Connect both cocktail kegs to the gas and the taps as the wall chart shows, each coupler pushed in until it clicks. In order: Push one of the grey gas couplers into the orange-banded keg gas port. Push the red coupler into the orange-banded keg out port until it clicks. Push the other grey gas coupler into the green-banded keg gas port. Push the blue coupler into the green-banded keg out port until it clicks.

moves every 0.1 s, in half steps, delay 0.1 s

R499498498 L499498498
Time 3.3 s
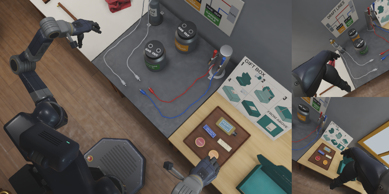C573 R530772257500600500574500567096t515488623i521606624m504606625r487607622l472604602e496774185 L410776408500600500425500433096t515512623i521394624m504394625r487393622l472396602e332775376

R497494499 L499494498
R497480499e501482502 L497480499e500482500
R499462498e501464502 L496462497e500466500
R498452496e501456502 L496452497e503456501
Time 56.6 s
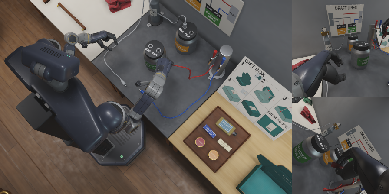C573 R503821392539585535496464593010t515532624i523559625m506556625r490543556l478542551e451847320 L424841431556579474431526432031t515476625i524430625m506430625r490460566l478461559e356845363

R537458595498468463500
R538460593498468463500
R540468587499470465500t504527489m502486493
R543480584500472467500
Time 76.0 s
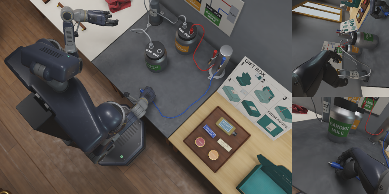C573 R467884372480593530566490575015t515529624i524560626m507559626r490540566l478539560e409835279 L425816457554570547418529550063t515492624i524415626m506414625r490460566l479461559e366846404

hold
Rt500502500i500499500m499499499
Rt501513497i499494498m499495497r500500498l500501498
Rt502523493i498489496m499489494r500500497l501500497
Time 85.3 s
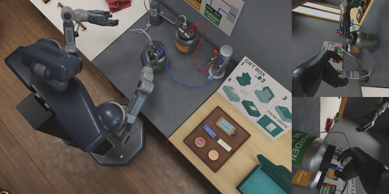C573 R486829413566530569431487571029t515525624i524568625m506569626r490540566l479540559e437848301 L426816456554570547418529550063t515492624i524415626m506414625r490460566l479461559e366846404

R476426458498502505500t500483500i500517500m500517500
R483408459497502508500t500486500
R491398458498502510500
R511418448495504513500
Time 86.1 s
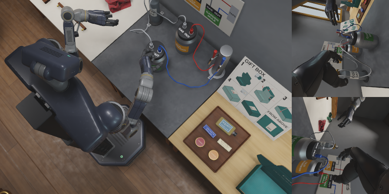C573 R490805390562546563438479576062t515508625i524586625m506586626r490540566l478539559e447849311 L426816457554570547418529550063t515492624i524415626m506414625r490460566l479461559e366846404

R586530416491506527500
R584532417489508528500
R583530418489508528500
R567524432493506523500
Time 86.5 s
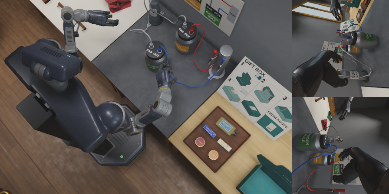C573 R508812372554563556447473580062t515508625i524586625m506586626r490540566l478539559e455847314 L426816456554570547418529550063t515492624i524415626m506414625r490460566l479461559e366846404

R548516452494504516500
R525508473495502509500
R506502490
hold
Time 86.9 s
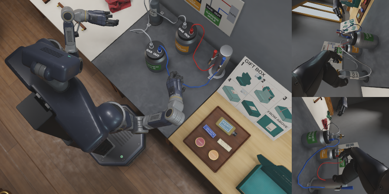C573 R517816363547570553452470582062t515508625i524586625m506586626r490540566l478539559e463845315 L426816456554570547418529550063t515492624i524415626m506414625r490460566l479461559e366846404

hold
hold
hold
hold
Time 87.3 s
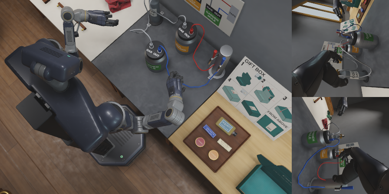C573 R516816363548570553452471583062t515508625i524586625m506586626r490540566l478539559e463845315 L426816456554570547418529550063t515492624i524415626m506414625r490460566l479461559e366846404

hold
hold
hold
hold
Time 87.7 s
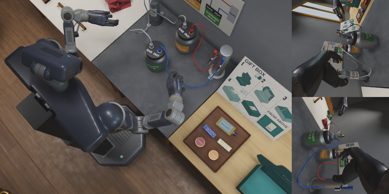C573 R516816364548570553452471583062t515508625i524586625m506586626r490540566l478539559e463845315 L426816456554570547418529550063t515492624i524415626m506414625r490460566l479461559e366846404

hold
hold
hold
hold
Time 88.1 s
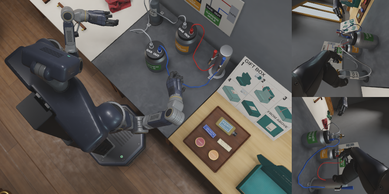C573 R516816364548570553452471583062t515508625i524586625m506586626r490540566l478539559e463845315 L426816456554570547418529550063t515492624i524415626m506414625r490460566l479461559e366846404

done
